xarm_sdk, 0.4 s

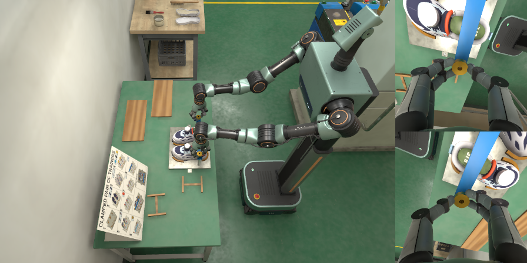R 630 -131 1019, 0 0 -100, 91 42 -1, 20, tips 0 -20 145, 12 16 146, -12 19 146. L 630 124 1019, 0 0 -100, -98 -17 0, 19, tips 0 18 146, 12 -20 146, -12 -17 146. Base. Camera 689 818 2323, -3 -54 -84, -100 3 2
right.set_servo_cartesian([629.6, -131.0, 1019.3, -179.7, 0.1, 114.9])
right.set_gripper_position(133)
right.move_thumb(0.0, -19.5, 144.7)
right.move_index(11.5, 16.0, 146.0)
right.move_middle(-11.5, 18.5, 146.1)
left.set_servo_cartesian([630.1, 124.4, 1019.0, 179.9, 0.0, -80.0])
left.set_gripper_position(129)
left.move_thumb(0.0, 17.9, 145.6)
left.move_index(11.5, -19.9, 146.2)
left.move_middle(-11.5, -16.8, 146.0)
base.move(0.0, 0.0, 0.0)

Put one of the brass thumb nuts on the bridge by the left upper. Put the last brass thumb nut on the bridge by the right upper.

right.set_servo_cartesian([629.9, -130.3, 1018.8, -179.8, 0.0, 60.2])
right.set_gripper_position(33)
right.move_thumb(0.0, -8.0, 140.2)
right.move_index(11.5, 8.3, 143.3)
right.move_middle(-11.5, 7.8, 142.5)
left.set_servo_cartesian([630.4, 125.1, 1017.4, 179.9, 0.0, -134.9])
left.set_gripper_position(31)
left.move_thumb(0.0, 5.5, 141.2)
left.move_index(11.5, -8.6, 142.5)
left.move_middle(-11.5, -7.7, 143.1)
base.move(0.2, -0.2, 0.0)
